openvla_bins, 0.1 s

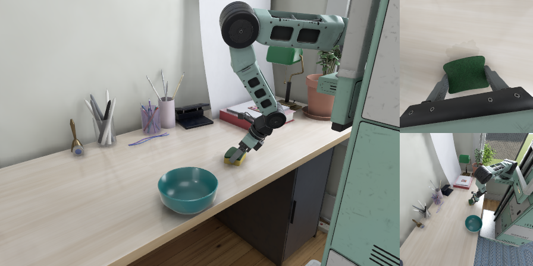R 142 84 1097, -50 66 56, 44 -37 82, 77. Camera 549, 0 -91 -41

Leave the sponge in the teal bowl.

131 129 126 128 128 128 176
